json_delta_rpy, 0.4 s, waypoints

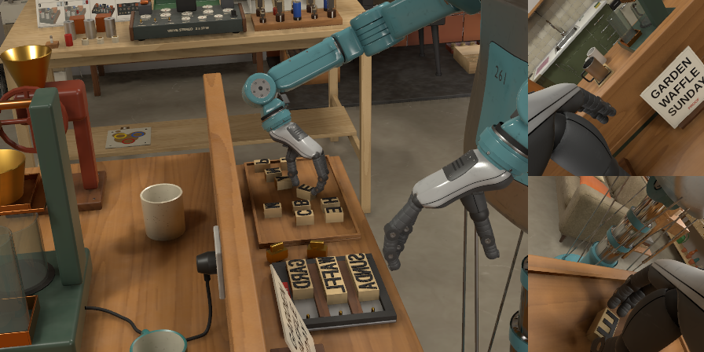R 344 -406 37, 0 0 -100, -59 81 0, 40, tips 15 19 124, 21 74 126, 4 74 126. L 416 341 312, 0 0 -100, -97 26 0, 96, tips 15 12 123, 21 -106 124, 4 -106 125. Base. Camera 834 1122 853, -23 -87 -44, -96 28 -5

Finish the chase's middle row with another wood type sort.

{"right": {"position": {"x": -0.2, "y": -0.1, "z": -4.3}, "grip": 0.39, "thumb": {"thumb_x": 0.0, "thumb_y": 2.9, "thumb_z": 0.0}, "index": {"index_x": 0.0, "index_y": -3.0, "index_z": 0.0}, "middle": {"middle_x": 0.0, "middle_y": -3.0, "middle_z": 0.0}}, "left": {"position": {"x": 0.0, "y": 0.1, "z": 0.3}}, "base": {"forward": -0.1, "left": -0.1, "turn_left": 0.0}}
